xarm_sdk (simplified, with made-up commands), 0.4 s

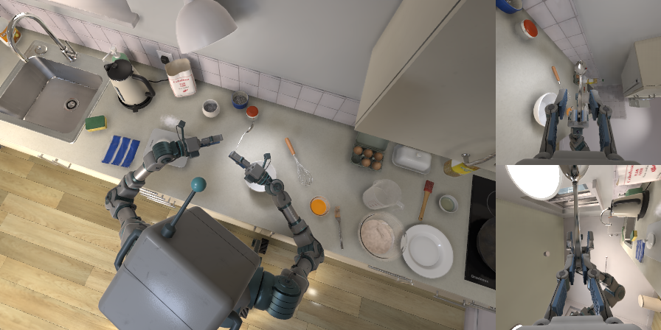R 460 81 1131, 25 90 35, 5 35 -93, 11. L 496 162 1158, 63 -73 -27, -3 -37 93, 38. Base. Camera 100 -83 2196, 30 9 -95, 31 -95 1
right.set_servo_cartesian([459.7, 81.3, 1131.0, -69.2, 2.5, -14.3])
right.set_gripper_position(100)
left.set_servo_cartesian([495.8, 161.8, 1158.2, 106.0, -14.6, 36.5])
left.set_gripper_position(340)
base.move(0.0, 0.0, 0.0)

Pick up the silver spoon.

right.set_servo_cartesian([459.6, 81.6, 1131.2, -69.2, 2.4, -14.3])
right.set_gripper_position(0)
left.set_servo_cartesian([503.4, 126.6, 1148.6, 106.1, -14.0, 34.6])
left.set_gripper_position(296)
base.move(0.0, 0.2, 0.0)
